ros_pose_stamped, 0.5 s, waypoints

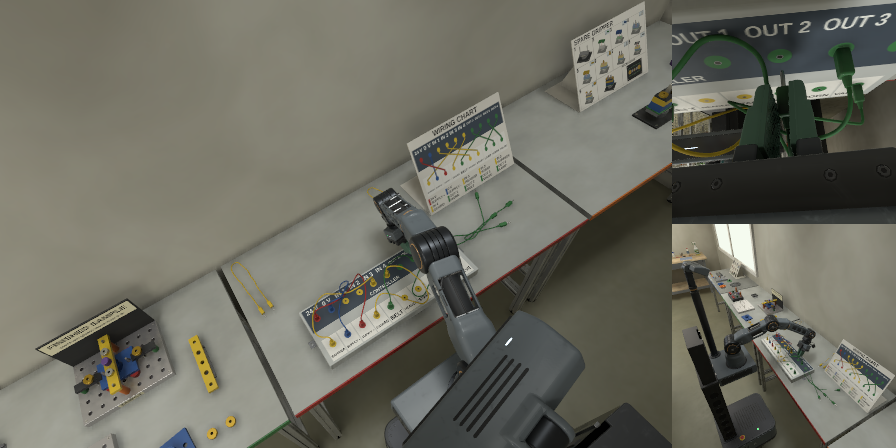R 535 -155 95, -53 -7 -84, 12 -99 1, 12. Base. Camera -36 318 1287, 55 -22 -81, -54 -83 -13
pose: {position: {x: 0.5347, y: -0.1547, z: 0.0949}, orientation: {x: 0.958, y: 0.058, z: -0.280, w: 0.020}}
gripper: {position: 0.0118}
base: {forward: 0.0000, left: 0.0000, turn_left: 0.000}

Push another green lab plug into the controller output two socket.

pose: {position: {x: 0.5348, y: -0.1546, z: 0.0810}, orientation: {x: 0.958, y: 0.058, z: -0.280, w: 0.019}}
gripper: {position: 0.0000}
